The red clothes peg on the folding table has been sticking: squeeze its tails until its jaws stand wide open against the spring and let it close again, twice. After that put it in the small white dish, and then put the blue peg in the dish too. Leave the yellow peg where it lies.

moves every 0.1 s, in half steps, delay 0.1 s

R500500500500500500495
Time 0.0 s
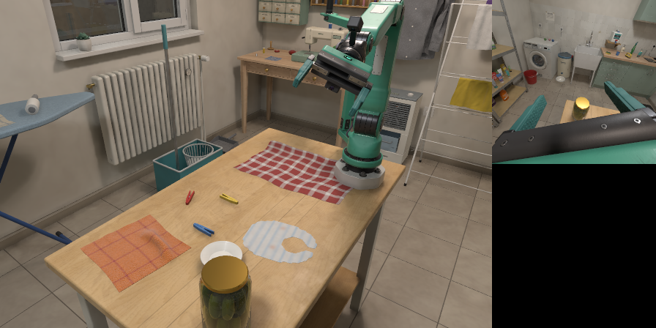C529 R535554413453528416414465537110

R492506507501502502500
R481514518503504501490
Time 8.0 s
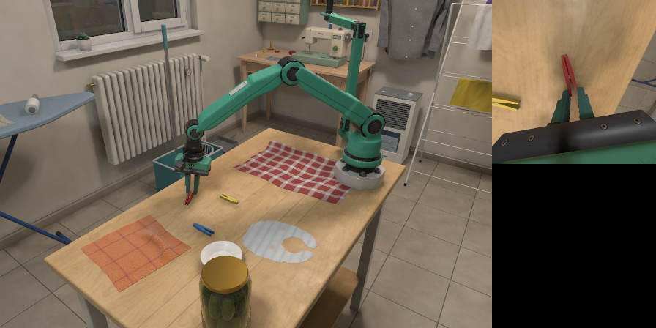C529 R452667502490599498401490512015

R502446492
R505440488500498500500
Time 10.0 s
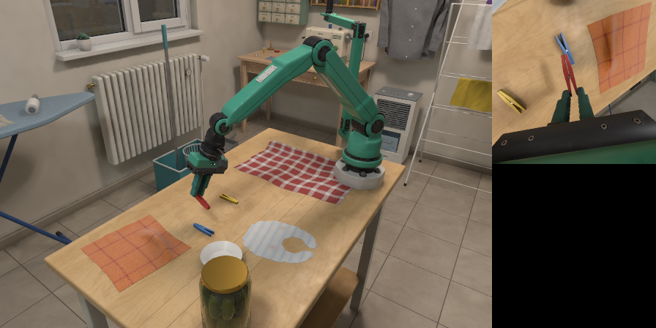C529 R461648469465592484433463435015

R526488406513424546500
R528488405516424544500
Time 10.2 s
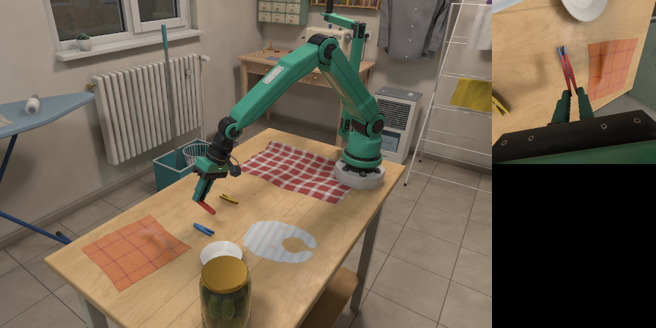C529 R464647459455586477462458418015

R528490402519424544500
R532492400525424539500
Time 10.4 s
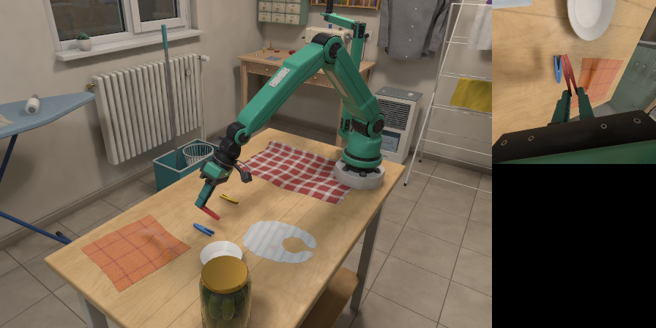C529 R465646453451583472481458411015

R535498398531424533500
R538500394535424524500
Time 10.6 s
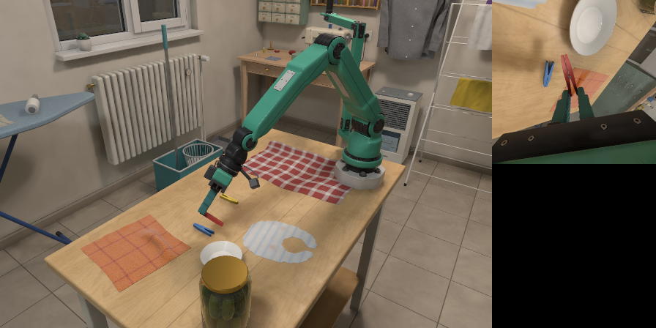C529 R468646444449579467506465407015

R541506392540424516500
R544510393541426511500
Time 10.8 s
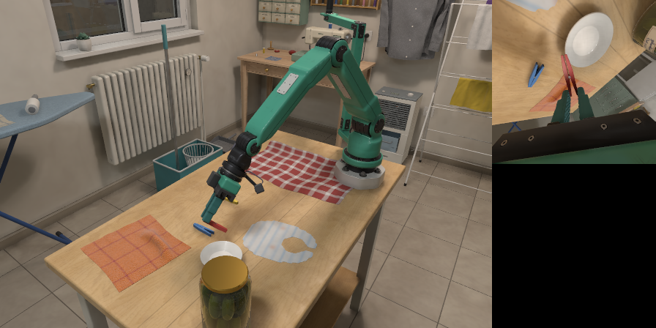C529 R471646435451579464530476407015

R542516398537432508500
R534516412527446507500
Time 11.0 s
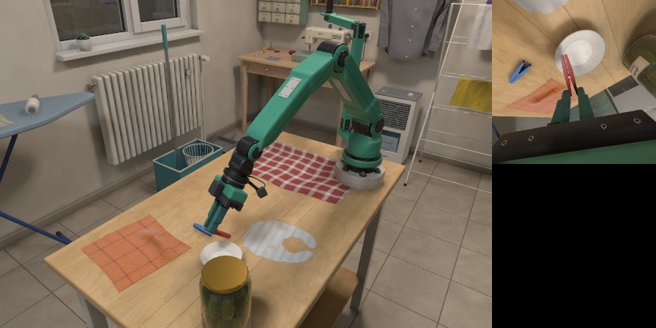C529 R476647424458583464554491416015

R526518434517462506500
R517514458510476506500
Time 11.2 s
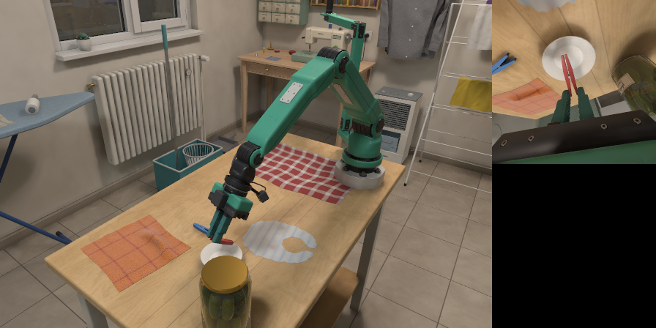C529 R478648419461585464563497423015

hold
R504502491
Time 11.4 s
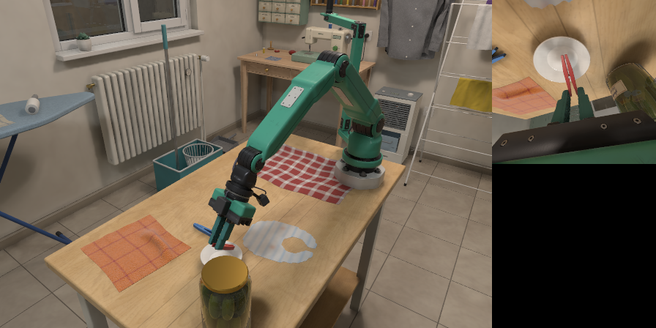C529 R479650415462585464569500428015

hold
hold
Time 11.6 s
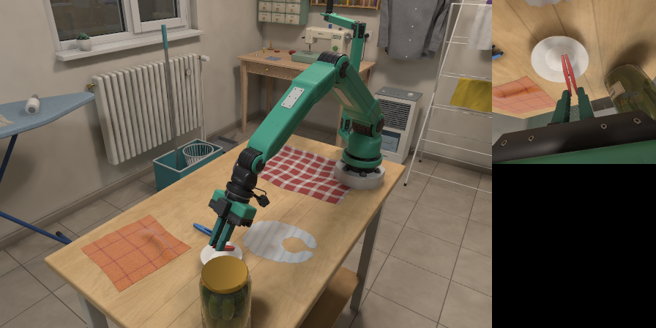C529 R479650415462585464569500428015

hold
R496510498
R492522495
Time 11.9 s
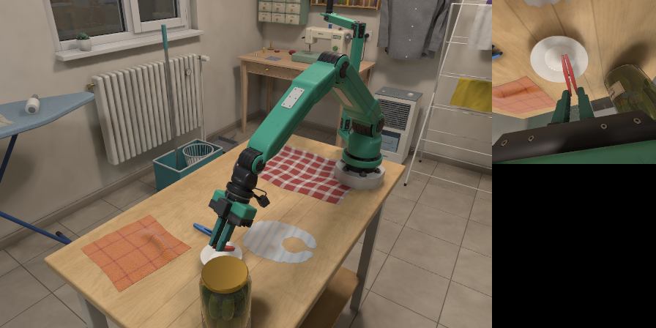C529 R479650415462585464569500428015

R490536492
R490542492
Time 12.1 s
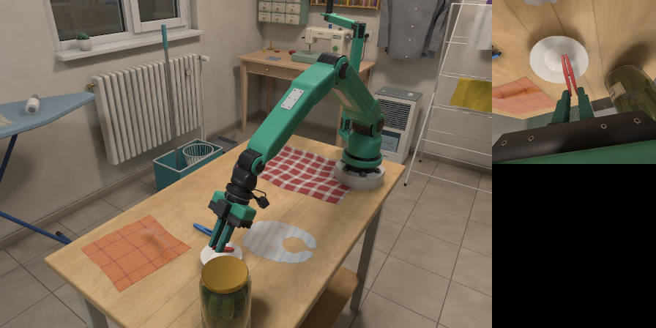C529 R479651414462585464569500428015

R489540490
R490538492
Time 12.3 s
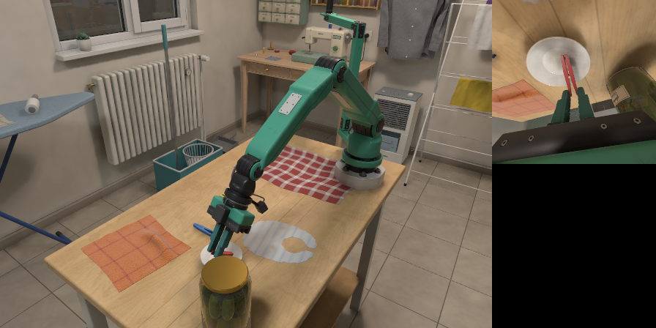C529 R478655414462585464569500428015

R491530493
R495522496500500500506
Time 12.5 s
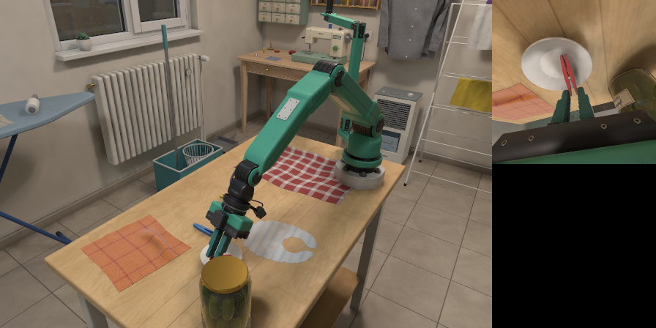C529 R477658413462585464569500428015

hold
hold
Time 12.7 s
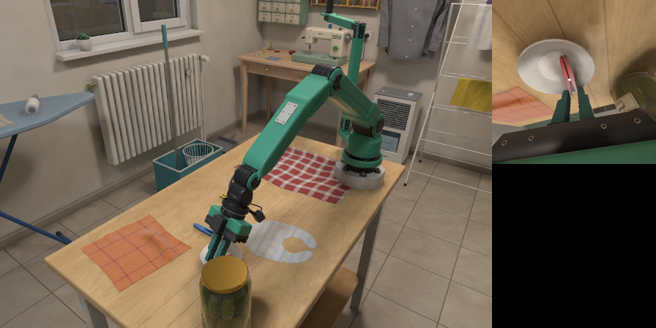C529 R476660412462585464569500428015

R499500498
hold
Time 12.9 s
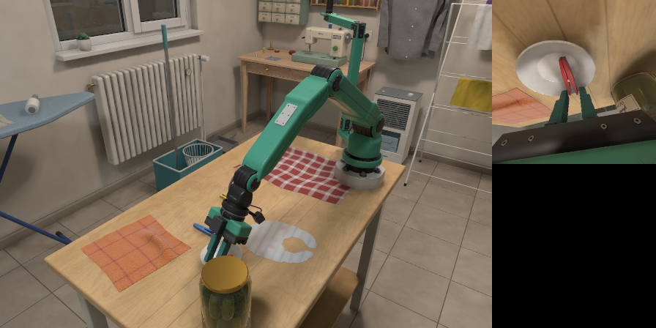C529 R476661412462585464569500428021

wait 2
R503480505
R505462513497504499500
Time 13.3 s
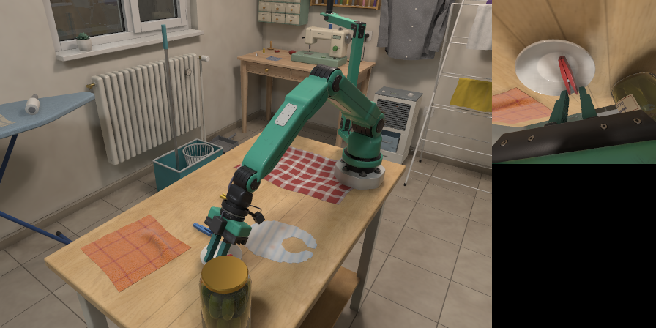C529 R476660412462585464569500428021

R503442533486522496500
R498440552476542491519
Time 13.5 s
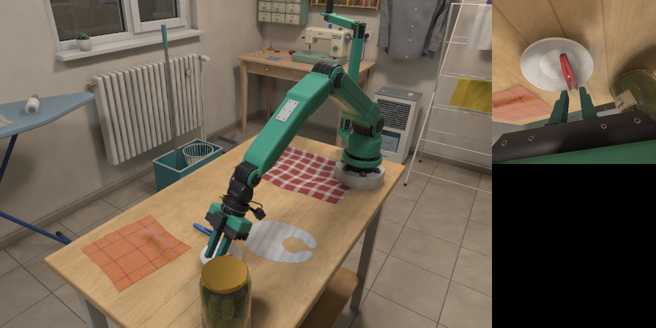C529 R477657413461585464568499427021

R490454566467560487500
R486474571465568479500
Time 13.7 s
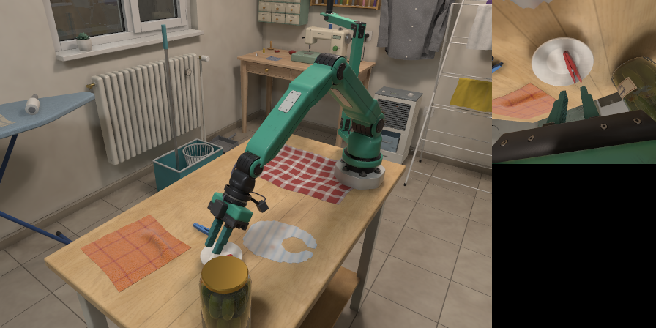C529 R477652418458583462557492418036

R486498571473572470500
R488508567483572459500
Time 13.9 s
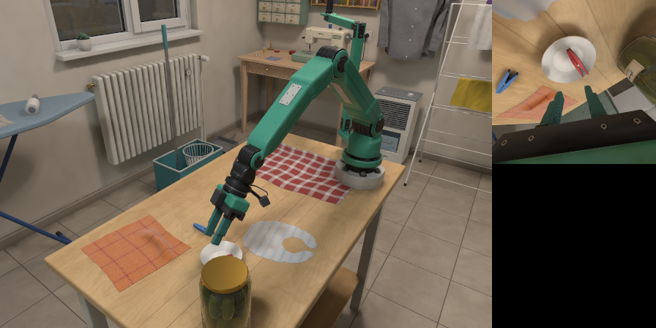C529 R475650424456581463538479410040

R492516565494570450500
R494518561501570446500
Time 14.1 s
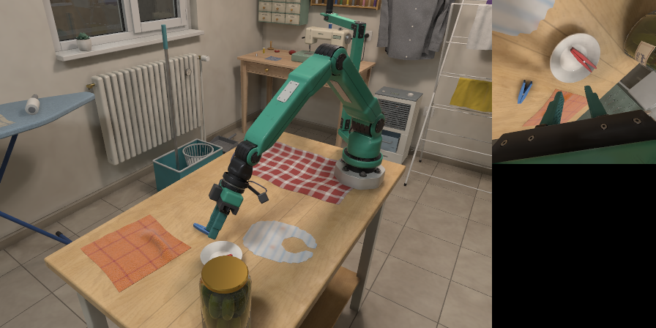C529 R475651430459585467515471405040

R495522563508570447500
R497524562513568448500
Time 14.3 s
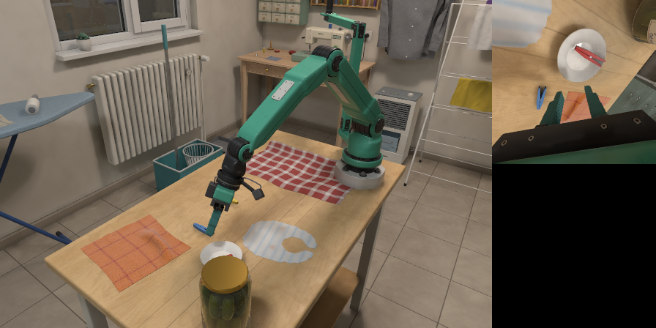C529 R474652435468591476491471405040

R497526562515562454500
R496526556513556462500
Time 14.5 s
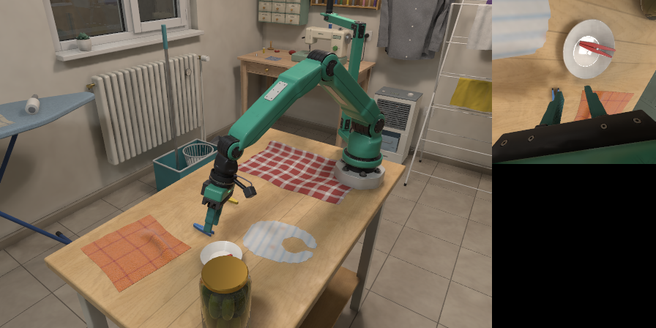C529 R474654441479596485467478408040

R495526547510544473500
R495524535505532485500
